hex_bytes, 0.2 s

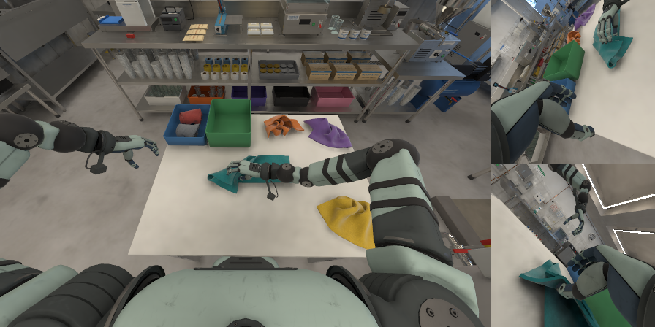R -46 560 319, -67 73 14, -71 -69 14, 36, tips 13 15 104, 18 63 105, 3 64 105, -11 64 102. L -334 449 319, 0 100 -1, -66 0 -75, 60, tips 13 -3 105, 18 -75 106, 3 -76 105, -10 -77 103. Base. Head 0 56. Camera 1412, 0 83 56, 100 0 0

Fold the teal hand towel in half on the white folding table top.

800800800800800800A478008148008007DC8008007DC8008007D1800800800800800800800411800800800800800800800800800800800800800800800800800
